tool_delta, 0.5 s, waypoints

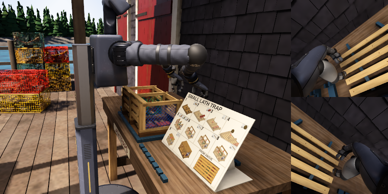R 332 375 1264, -2 100 -1, 94 3 34, 34, tips 15 22 124, 24 71 125, 6 71 125, -10 40 66, -22 39 60. L 236 374 1525, -4 100 -2, -94 -5 -34, 33, tips 15 -22 124, 24 -71 125, 6 -71 125, -10 -40 66, -21 -39 60. Base. Camera 545, 0 27 96, 100 -2 0

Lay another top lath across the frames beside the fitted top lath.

R499606599503500500501t500500500i500500500m500500501r500500500l501500500 L500389598499500500501t500500500i500500500m500500500l500500500 B500500500
